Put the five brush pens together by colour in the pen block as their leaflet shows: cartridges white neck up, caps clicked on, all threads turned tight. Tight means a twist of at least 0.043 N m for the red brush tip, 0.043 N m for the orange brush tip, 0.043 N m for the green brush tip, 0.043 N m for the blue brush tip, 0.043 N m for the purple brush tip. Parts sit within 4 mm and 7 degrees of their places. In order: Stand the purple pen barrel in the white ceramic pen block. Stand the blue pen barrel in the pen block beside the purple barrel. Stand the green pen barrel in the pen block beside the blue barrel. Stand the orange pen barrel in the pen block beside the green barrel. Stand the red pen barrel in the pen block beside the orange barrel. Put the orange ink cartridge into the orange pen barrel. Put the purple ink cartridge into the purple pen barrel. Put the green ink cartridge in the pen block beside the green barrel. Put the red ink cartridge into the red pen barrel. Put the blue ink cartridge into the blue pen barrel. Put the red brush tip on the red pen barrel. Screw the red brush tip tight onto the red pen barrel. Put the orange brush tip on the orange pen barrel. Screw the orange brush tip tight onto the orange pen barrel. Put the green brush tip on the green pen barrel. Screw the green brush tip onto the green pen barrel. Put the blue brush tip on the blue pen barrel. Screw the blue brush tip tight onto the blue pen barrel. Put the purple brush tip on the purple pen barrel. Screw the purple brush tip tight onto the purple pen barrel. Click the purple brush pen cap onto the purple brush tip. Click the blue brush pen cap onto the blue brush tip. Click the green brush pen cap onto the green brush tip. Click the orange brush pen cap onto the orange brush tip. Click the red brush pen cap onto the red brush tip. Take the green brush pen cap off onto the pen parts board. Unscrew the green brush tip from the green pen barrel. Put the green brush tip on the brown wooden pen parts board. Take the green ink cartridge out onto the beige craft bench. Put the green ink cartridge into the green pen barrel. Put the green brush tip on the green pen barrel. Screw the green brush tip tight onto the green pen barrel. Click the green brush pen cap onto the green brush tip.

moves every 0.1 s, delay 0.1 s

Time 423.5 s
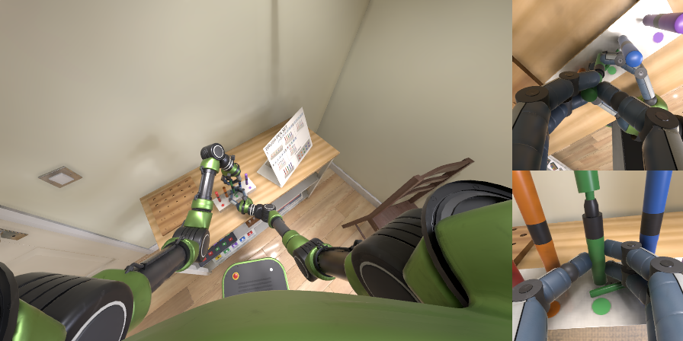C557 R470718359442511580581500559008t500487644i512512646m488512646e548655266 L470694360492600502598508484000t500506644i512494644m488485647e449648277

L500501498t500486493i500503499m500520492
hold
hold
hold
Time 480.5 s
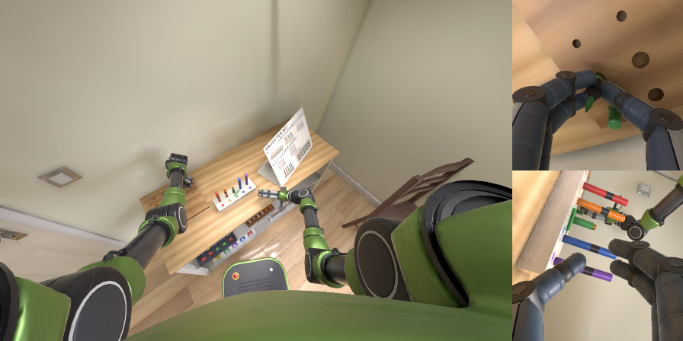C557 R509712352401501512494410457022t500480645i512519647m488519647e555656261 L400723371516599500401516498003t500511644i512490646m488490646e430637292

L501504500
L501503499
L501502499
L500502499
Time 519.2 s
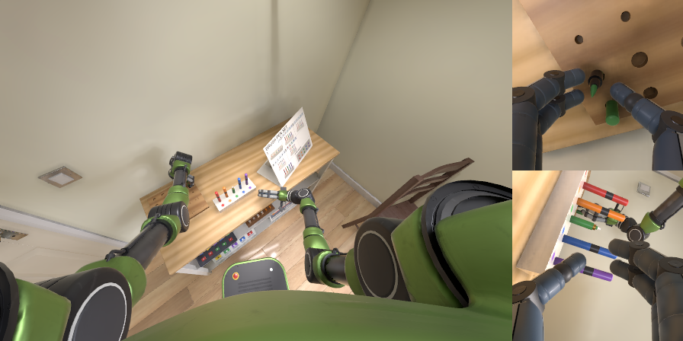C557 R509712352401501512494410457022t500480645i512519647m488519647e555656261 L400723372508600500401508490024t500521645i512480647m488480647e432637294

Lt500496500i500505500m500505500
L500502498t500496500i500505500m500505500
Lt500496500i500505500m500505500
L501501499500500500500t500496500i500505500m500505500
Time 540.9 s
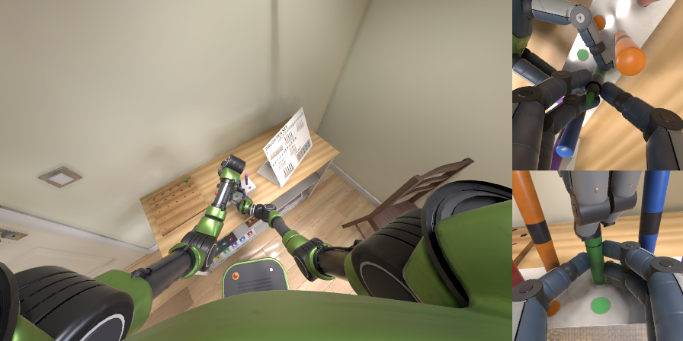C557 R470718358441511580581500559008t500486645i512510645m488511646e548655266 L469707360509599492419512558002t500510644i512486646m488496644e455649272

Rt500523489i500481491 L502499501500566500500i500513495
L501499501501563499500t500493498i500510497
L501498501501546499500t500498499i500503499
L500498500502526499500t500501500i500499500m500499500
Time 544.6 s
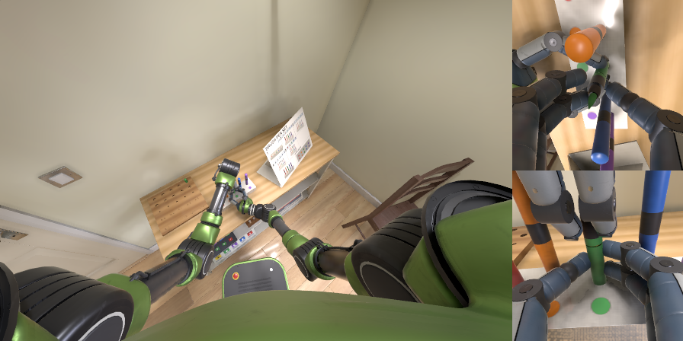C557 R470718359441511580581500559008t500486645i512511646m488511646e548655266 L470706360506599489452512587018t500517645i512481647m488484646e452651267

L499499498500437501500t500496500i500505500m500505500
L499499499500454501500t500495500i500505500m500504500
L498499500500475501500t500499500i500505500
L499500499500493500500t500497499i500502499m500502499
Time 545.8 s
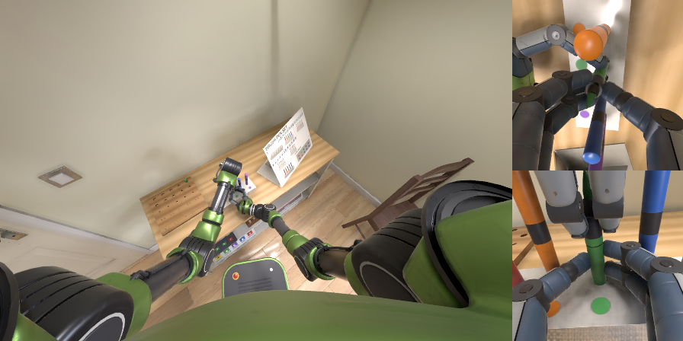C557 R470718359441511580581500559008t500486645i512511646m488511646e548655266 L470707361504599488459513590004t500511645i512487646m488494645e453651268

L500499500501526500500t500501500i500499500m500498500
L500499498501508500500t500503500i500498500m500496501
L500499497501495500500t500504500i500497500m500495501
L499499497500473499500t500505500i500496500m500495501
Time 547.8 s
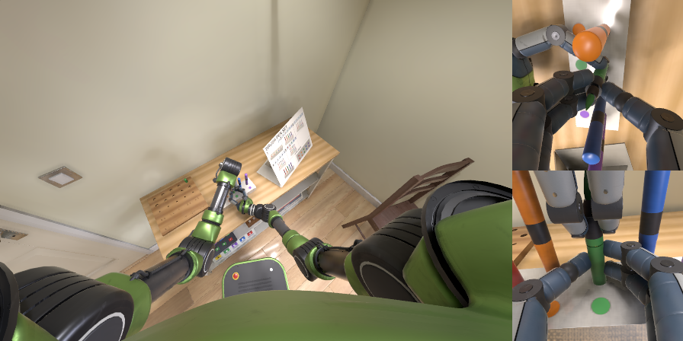C557 R470718359441511580581500559008t500487645i512511646m488511646e548655266 L470707361505599488459513590003t500511644i512488646m488492645e452651268

L500499500501526500500t500501500i500499500m500499500
L500498499500508500500t500503500i500498500m500497500
L500498498500494500500t500504500i500497499m500496500
L499499497500473500500t500504500i500496499m500495500
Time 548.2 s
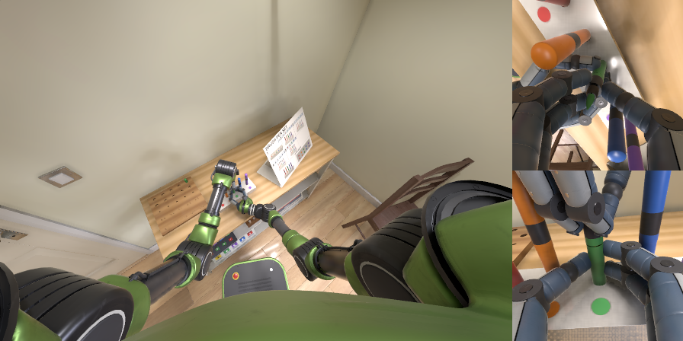C557 R470718359441511580581500559008t500487645i512511646m488511646e548655267 L470707361499599488499512599007t500512644i512486647m488491645e451652266

L498499497501452500500t500505501i500495500m500492501
L498499498501439500500t500504501i500497500
L499499499501435500500t500498501i500503500m500502501
L499500499501434500500m500503501
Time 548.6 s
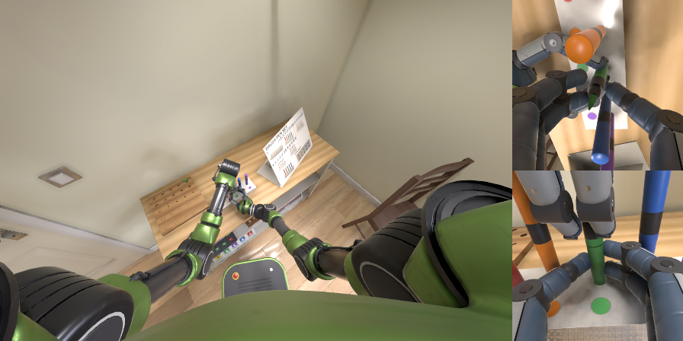C557 R470718359441511580581500559008t500487645i512511646m488511646e548655266 L470706360504599489462512592016t500517645i512482646m488485646e452651267

L499499499500437501500t500496500m500504500
L498499499500454501500t500496500i500504500m500504500
L498499499500474501500t500500501i500504501
Lt500501500
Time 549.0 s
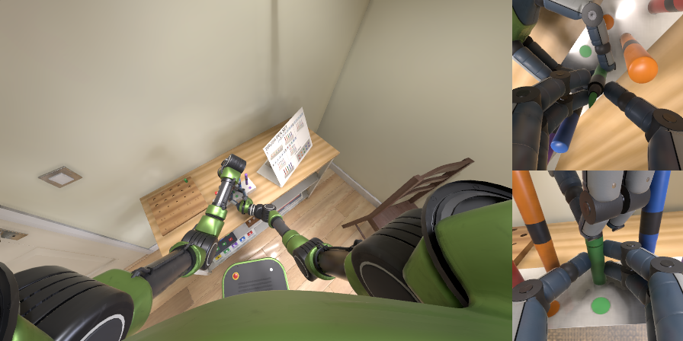C557 R470718359441511580581500559008t500487645i512511646m488511646e547655266 L469706360511599497406512531010t500514646i512485646m488487647e455649273

L499499499500497500500t500497498i500501499m500501499
L500499499t500493497i500503498m500503498
hold
Li500504498m500503499
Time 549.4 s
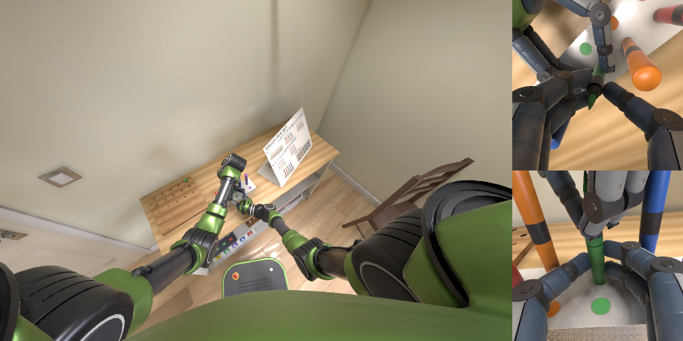C557 R470718359441511580581500559008t500487645i512511646m488511646e548655266 L469706360511599498403511522007t500513645i512487646m488490646e455648274

Lt500494498i500506498m500504499
L500499499500503500500t500493497
L500499499500509500500m500505498
L501500500500528500500t500492497i500507497
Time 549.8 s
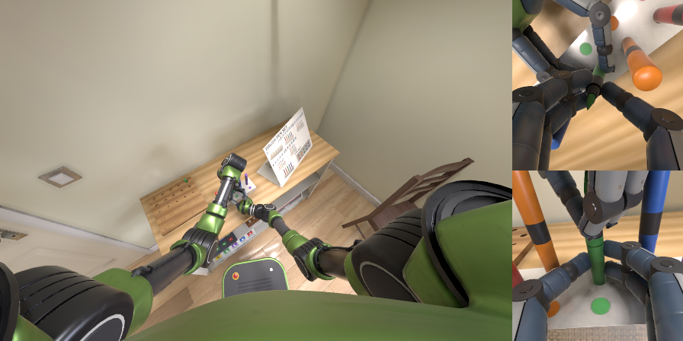C557 R470718359441511580581500559008t500487645i512511646m488511646e548655266 L469707360511599498403511523005t500511645i512487646m488491645e455648274

Rt500524487i500482492 L502500501499548500500t500493498
L502499501500561500500m500503499
L501499501500565500500t500492497m500504498
L501499500500565500500t500491496i500508497m500505498
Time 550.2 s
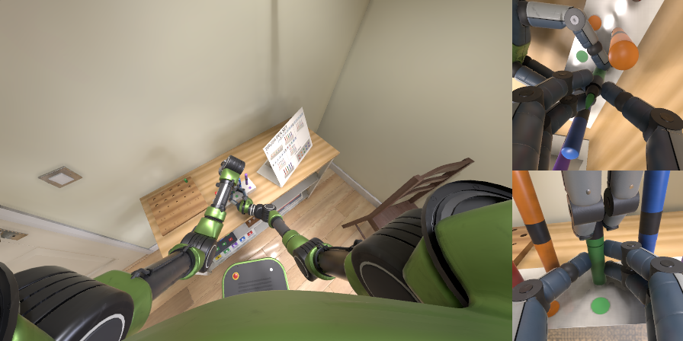C557 R470718359441511580581500559008t500487645i512512646m488512646e548655266 L469707360508599491426512566004t500511645i512487646m488492645e454650270

L501499500500562500500t500493497i500507498
L501499500501545499500t500498499i500502499m500501499
L500499500501525499500t500501500i500499500m500499500
L500499498501508499500t500503500i500498499m500497500
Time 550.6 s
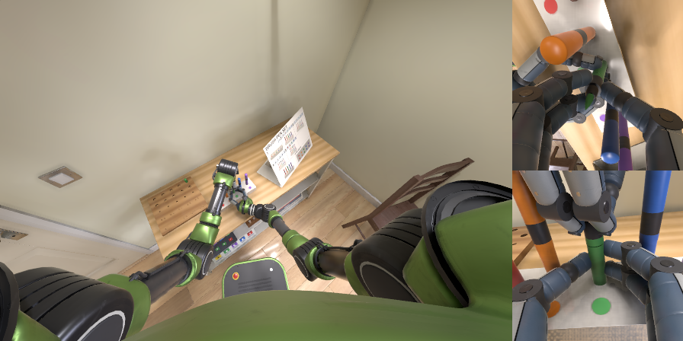C557 R470718359441511580581500559008t500487645i512512646m488512646e548655266 L470707361501599487486513598004t500511644i512487646m488492645e451652266

L500499497500495500500t500504500i500497500m500496500
L499499497500473500500t500505500i500496500m500495500
L499499498500452500500t500505500i500496500m500492501
L498499498501439500500t500504501i500498500
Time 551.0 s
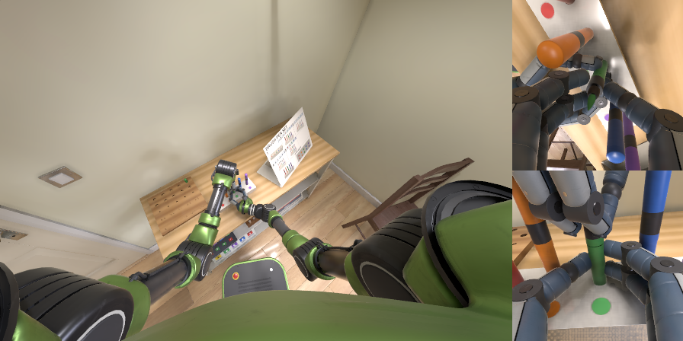C557 R470718359441511580581500559008t500487644i512512646m488512646e548655266 L470707360501599488488512598012t500515645i512483646m488488645e451652266

L499499499501435501500t500497501i500504500m500502501
L499499498501434501500t500497501i500504501m500503501
L499499499501437501500t500495500i500504500
L498499499500454501500t500495500i500505500m500505500
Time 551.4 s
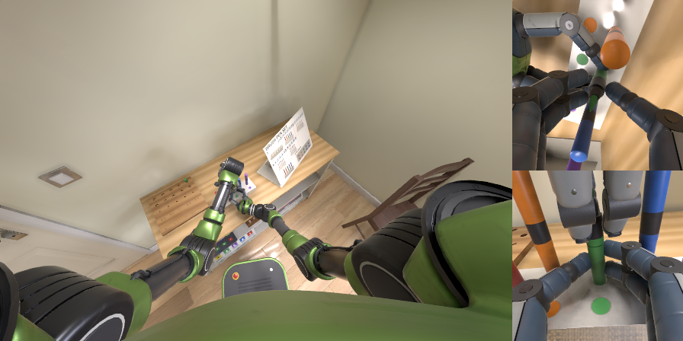C557 R470718359441511580581500559008t500487644i512512646m488512646e548655266 L469707360509599492428512569016t500516646i512483646m488484646e454650270

L498499500500475501500t500499500i500501500m500501500
L499499499499493500500t500497498i500502499m500502499
L500500499500506500500t500493496i500506497m500504497
L501500500500527500500t500494497i500505498m500504498
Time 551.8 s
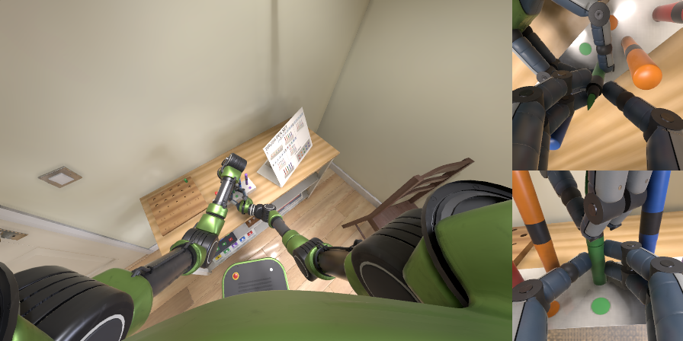C557 R470718359441511580581500559008t500487644i512512646m488512646e547655266 L469707360511599498404511524009t500513645i512486647m488488646e455648274

L501499501500547500500t500496499i500504499m500502500
L501499501499561500500t500496499i500504499m500502500
L501499500500565500500t500494498i500506498m500503499
L502499500500566500500t500493497i500507497m500505498
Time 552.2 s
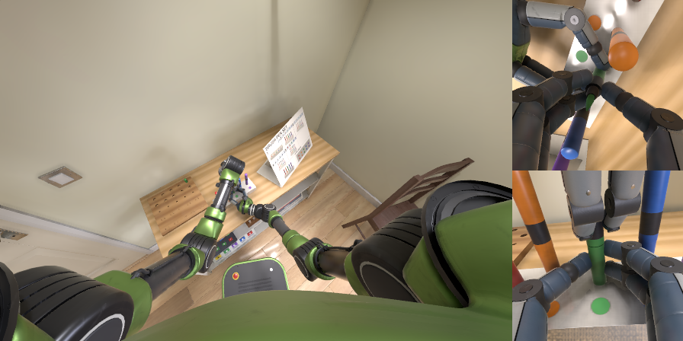C557 R470718359441511580581500559008t500487644i512512646m488512646e547655266 L469707360508599492426512566006t500511644i512487646m488490646e454650270

L502499500501562499500t500494498i500506498m500504499
L501499501501545499500t500498500i500502500m500501500
L500499500501525499500t500501500i500499500m500498500
L500499499501508500500t500503500i500498500m500497500
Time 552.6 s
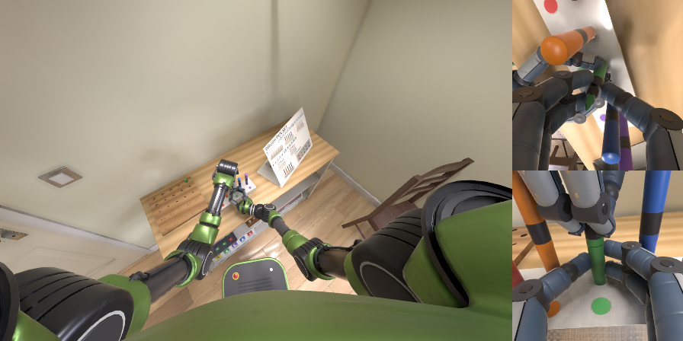C557 R470718359441511580581500559008t500487644i512512646m488512646e548655266 L470707361501599488491512599005t500511645i512487646m488491646e451652266

L500499497500495500500t500504500i500497500m500496500
L499499497500473500500t500505500i500496500m500495500
L499499497500452500500t500505500i500496500m500494500
L499499498501439500500i500498500m500495501
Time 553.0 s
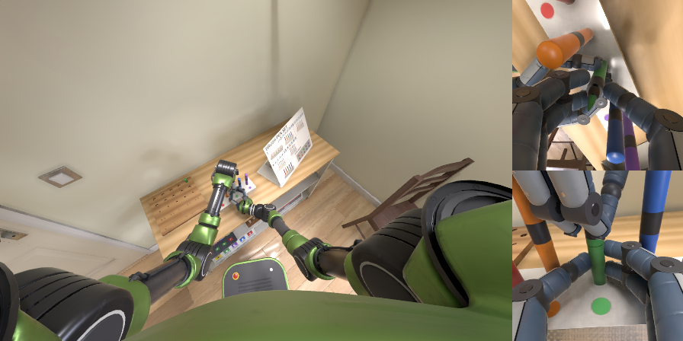C557 R470718359441511580581500559008t500487644i512512646m488512646e548655266 L470707360501599488488512598013t500515645i512484647m488486646e451652266

L499499499501435501500t500497501i500504500m500503501
L499499499501434501500t500497501m500503501
L499499499500437501500t500496500i500505500m500505500
L498499499500454501500t500495500i500505500m500505500
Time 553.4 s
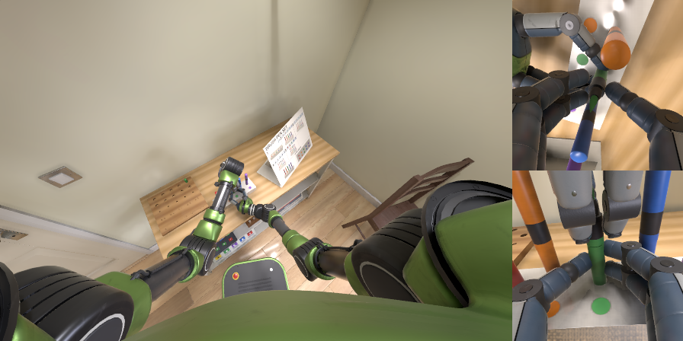C557 R470718359441511580581500559008t500487644i512512646m488512646e548655266 L469707360509599493421512561014t500516646i512485647m488485647e454650270

L498499499500475501500t500498499i500501499m500501499
L499499499500493500500t500495497i500503498m500503498
L500500499500506500500t500493496i500506497m500505497
Rt500523488i500480491 L500499500500527500500t500496499i500503499m500502499
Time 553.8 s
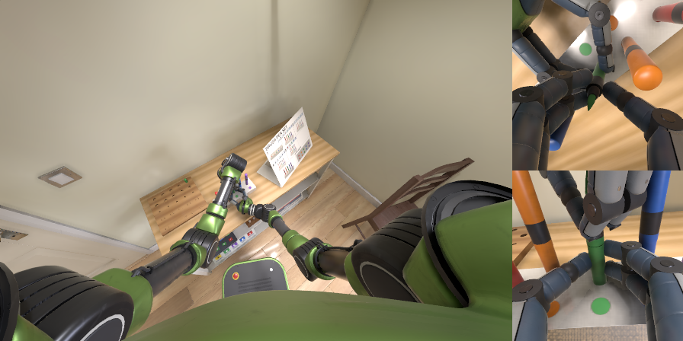C557 R470718359441511580581500559008t500487644i512512646m488512646e548655266 L469707360511599498403511524008t500513645i512487646m488489646e455648274

L501499501499548500500t500496499i500504499m500502500
L501499501499561500500t500495498i500505498m500503499
L502499501500565500500t500494498i500506498m500504499
L502499501501565499500t500493497i500507497m500505498
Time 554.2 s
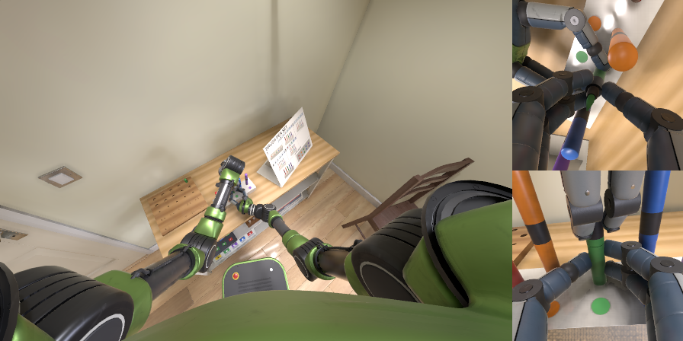C557 R470718359441511580581500559008t500487644i512512646m488512646e548655266 L469707360508599491426512566006t500512644i512487646m488490645e454650270

L502499500501562499500t500494498i500505498
L501499500501545500500t500498499i500502499m500501499
L500499500501526500500t500501500i500499500m500498500
L500499499501508500500t500503500i500498500m500497500
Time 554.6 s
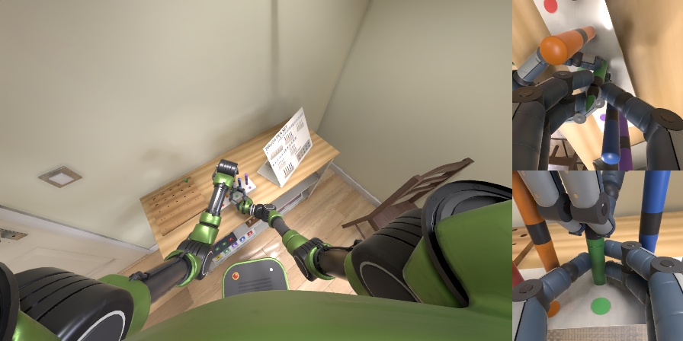C557 R470718359441511580581500559008t500487644i512512646m488512646e548655266 L470707361501599488491512599005t500511644i512487646m488490645e451652266

L500498498500494500500t500504500i500497500m500496500
L499499497500473500500t500504500i500497500m500496500
L499499497500453500500i500497500
L498499498501439500500t500503501m500497501
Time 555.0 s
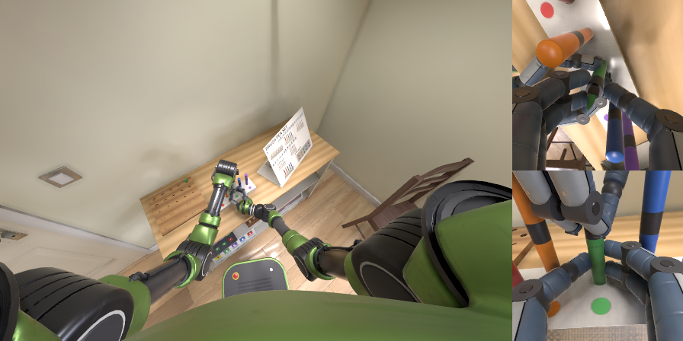C557 R470718359441511580581500559008t500487644i512512646m488512646e548655266 L470707360501599488487512598013t500515644i512484646m488486645e451652266

L499499499501435500500t500498501i500503500m500501501
L499499499501434501500i500504501m500502501
L499499499500437501500t500496501m500503501
L498499498500454501500t500496500i500504500m500504500
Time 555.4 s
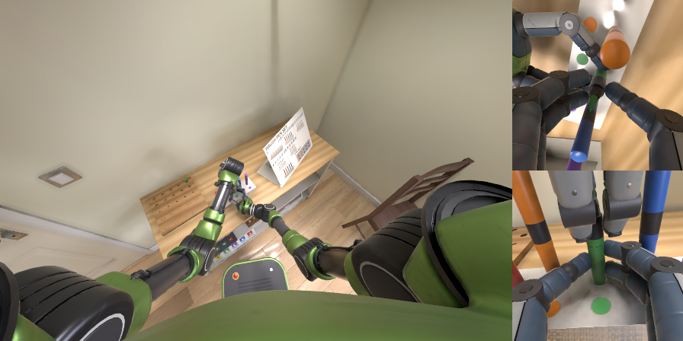C557 R470718359441511580581500559008t500487644i512512646m488512646e548655266 L469707360510599493422512561013t500515645i512485646m488485646e454650270

L498499499500474501500t500499499i500501499m500500499
L499499499500490500500t500496497i500504498m500503498
L499499499500497500500t500492496i500507497m500505498
Lt500495498i500505498m500503499
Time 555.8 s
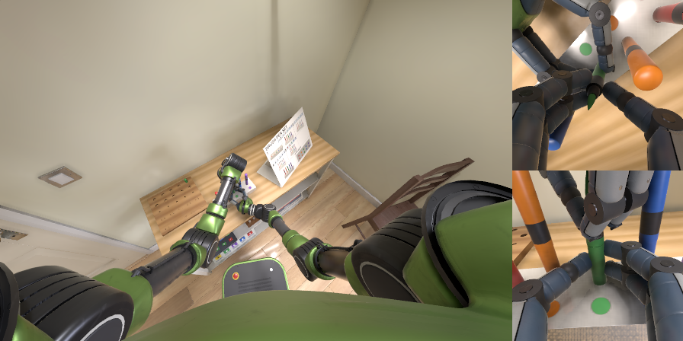C557 R470718359441511580581500559008t500487644i512512646m488512646e548655266 L469707360511599498403511523009t500513645i512487646m488488646e455648274

L500499499t500497499i500503499m500501500
Lt500497499i500505499m500501500
Lt500494498i500506498m500503499
L500499499500503500500
L500500499500509500500i500507498m500504499
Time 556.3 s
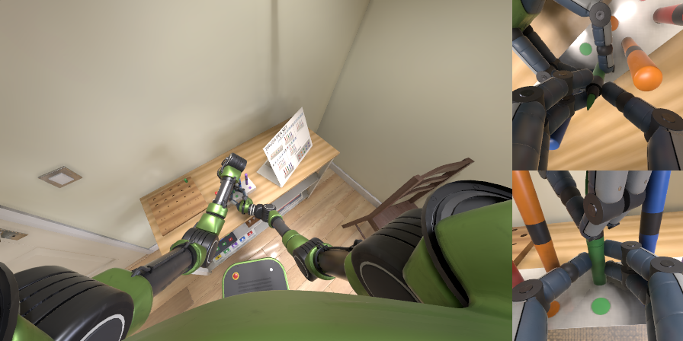C557 R470718359441511580581500559008t500487644i512512646m488512646e548655266 L469707360511599498403511522006t500512644i512487646m488490645e455648274

L501500500500528500500
L501500501500547500500
L501499501500560500500i500507497
L501499500500565500500t500493498i500508497m500504499
